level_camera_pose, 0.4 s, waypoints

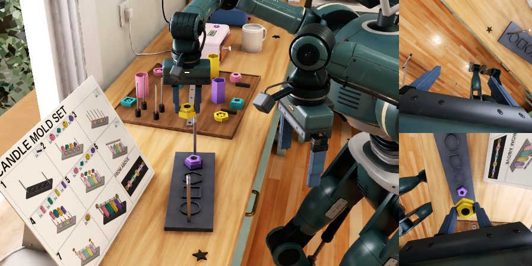R -29 598 1119, 0 100 2, -100 0 0, 40. L 175 502 747, 0 100 0, -25 0 97, 110. Base. Camera 786, 0 51 86, 100 0 0
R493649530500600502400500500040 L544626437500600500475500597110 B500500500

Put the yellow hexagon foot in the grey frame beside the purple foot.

R496661515500600501400500504029 L544625437500600500475500597110
